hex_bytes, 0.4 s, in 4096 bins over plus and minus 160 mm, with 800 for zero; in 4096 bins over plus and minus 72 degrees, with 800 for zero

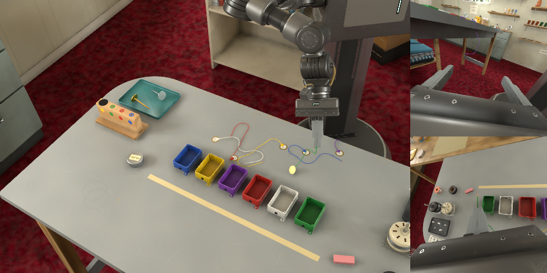R 226 975 853, -3 73 -68, -96 17 23, 0. L 675 1318 1088, -99 13 7, 7 3 100, 110. Camera 2062, -6 73 68, 100 8 0

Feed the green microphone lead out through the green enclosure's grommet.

83886DA767DF7D4812FF3800801800800800800000
